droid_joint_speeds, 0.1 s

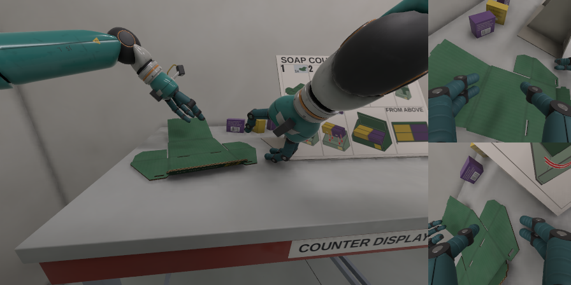R joints 119 57 -115 124 -160 51 78, 549 -64 48, 72 31 -62, -28 -69 -67, 65, tips 0 -42 146, 12 41 147, -12 40 146. L joints 73 53 -35 86 -95 66 -100, 638 129 92, 35 -58 -73, -77 -62 13, 66, tips 0 43 145, 12 -41 146, -12 -41 146. Torso joints 431. Base. Head 7 19. Camera 196 11 159, 94 11 -32, 12 -99 0

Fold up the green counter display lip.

[0.00, -0.01, 0.00, 0.00, 0.00, 0.01, 0.00, 0.48, 0.000, 0.000, 0.000, 0.000, 0.000, 0.000, 0.000, 0.000, 0.000, 0.22, -0.27, -0.05, -0.90, 0.06, -0.01, -0.05, 0.48, 0.000, 0.000, 0.000, 0.000, 0.000, 0.000, 0.000, 0.000, 0.000, 0.000, 0.000, 0.000, 0.00, 0.00, 0.00]
